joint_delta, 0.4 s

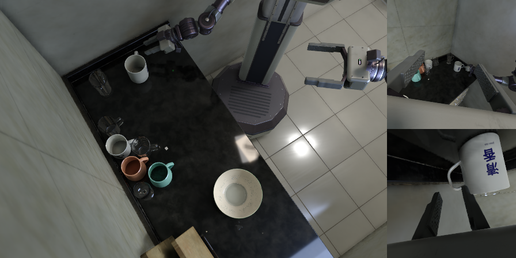R joints -30 0 26 106 36 -28 18, 220 -572 97, 32 -82 -47, 93 37 -1, 39. L joints 57 47 -30 123 -50 24 -102, 438 28 572, 2 -99 -16, -99 0 -12, 104. Torso joints 916. Camera 912 -193 1304, -29 -6 -95, -22 98 0

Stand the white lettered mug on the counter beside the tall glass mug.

R457480502662516373417531 L501499499499499500499500
